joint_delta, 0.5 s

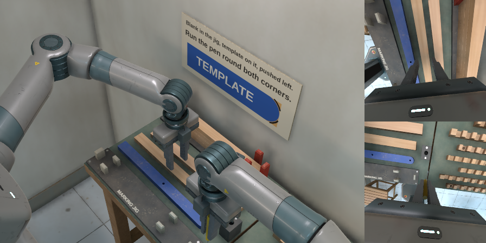R joints 95 26 -88 119 -83 91 -86, 480 -58 936, -2 0 -100, -1 -100 0, 12. L joints 96 39 -102 104 92 -81 -26, 601 200 869, 0 0 -100, 100 0 0, 44. Torso joints 633. Base. Camera 86 -416 1861, 46 52 -72, 75 -66 -1

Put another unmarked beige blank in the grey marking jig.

R500500500500500500500488 L480498494496483514501500 B500500500
